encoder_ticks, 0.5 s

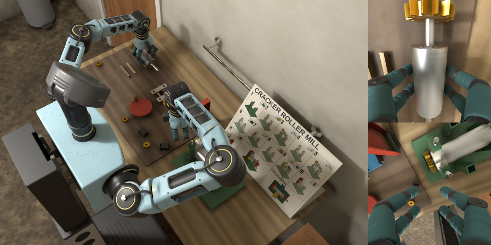R joints 117 29 -101 118 -68 81 19, 355 -42 1021, 0 0 -100, -41 -91 0, 33, tips 19 -25 131, 19 24 131, -19 24 131, -19 -24 131. L joints 94 58 -114 57 -77 73 -2, 533 498 863, 0 0 -100, 100 1 0, 42, tips 18 28 130, 19 -30 131, -19 -30 131, -19 28 131. Torso joints 677. Base. Camera -42 -641 2119, 33 47 -82, 81 -58 -1
3383,2373,895,3386,1274,2972,2264,33,19,-25,131,19,24,131,-19,24,131,-19,-24,131,3112,2708,755,2701,1174,2884,2020,42,18,28,130,19,-30,131,-19,-30,131,-19,28,131,677,0,0,2048

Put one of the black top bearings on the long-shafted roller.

3255,2182,779,3337,1113,2813,2498,33,19,-24,131,19,24,131,-19,24,131,-19,-24,131,3196,2741,769,2755,1144,2966,2046,27,19,0,119,19,14,109,-19,14,109,-19,-14,109,677,0,0,2048
